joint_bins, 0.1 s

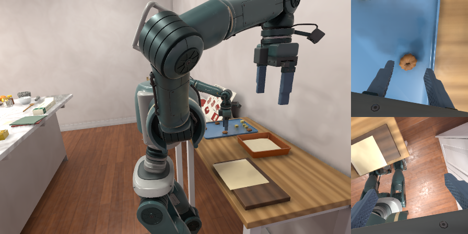R joints 6 135 28 106 -35 102 -148, 294 -295 432, 0 0 -100, 0 -100 0, 110. L joints 101 79 -116 110 -94 75 25, 384 400 52, 0 0 -100, -11 -99 0, 50. Torso joints 437. Base. Camera 32 -795 563, 3 94 -33, 100 -5 -5

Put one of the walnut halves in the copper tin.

128 128 128 128 128 128 128 255 124 128 126 127 126 123 128 115 128 128 128 128
